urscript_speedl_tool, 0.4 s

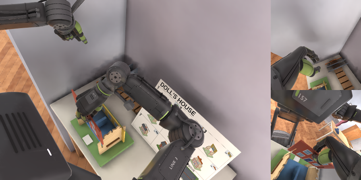R -118 702 374, -13 99 9, -82 -6 -57, 2, tips 15 38 124, 24 54 125, 6 55 125, -10 42 56, -22 42 51. L -159 544 616, 39 91 14, 63 -15 -76, 17, tips 15 -30 124, 24 -63 126, 6 -63 125, -10 -41 66, -21 -39 60. Base. Camera 1744, 6 81 58, 100 -7 0

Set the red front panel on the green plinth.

speedl(in_tool([-0.001, -0.002, 0.018, -0.02, -0.06, -0.04]), a=5) # right
rq_move(254) # right
set_thumb([0.000, 0.000, 0.000]) # right
set_index([0.000, 0.000, 0.000]) # right
set_middle([0.000, 0.000, 0.000]) # right
set_ring([0.000, 0.000, 0.000]) # right
set_little([0.000, 0.000, 0.000]) # right
speedl(in_tool([0.000, 0.000, 0.000, 0.00, 0.00, 0.00]), a=5) # left
rq_move(208) # left
set_thumb([0.000, 0.000, 0.000]) # left
set_index([0.000, 0.000, 0.000]) # left
set_middle([0.000, 0.000, 0.000]) # left
set_ring([0.000, 0.000, 0.000]) # left
set_little([0.000, 0.000, 0.000]) # left
set_base([0.000, 0.000, 0.000])
